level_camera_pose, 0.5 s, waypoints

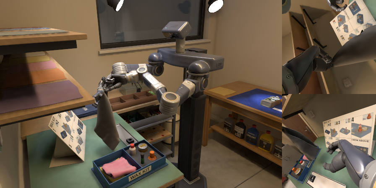R -295 560 1293, 53 42 -74, -81 0 -58, 40, tips 15 19 124, 24 74 125, 6 74 125, -10 40 66, -22 39 59. L -211 376 1078, -62 26 -74, 77 0 -64, 0, tips 16 -40 126, 24 -52 126, 7 -49 127, -10 -43 56, -22 -41 51. Base. Camera 1576, -1 35 94, 100 3 0
R426640573553542426419500442040t500500500i500500500m500500500r500500500l500500500 L447594519438526426577500436000t500500500i500500500m500500500r500500500l500500500 B500500500

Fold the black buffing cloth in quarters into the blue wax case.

Rt500501500i500501500m500501500r500499500 Lt501481493i498509497m498510495
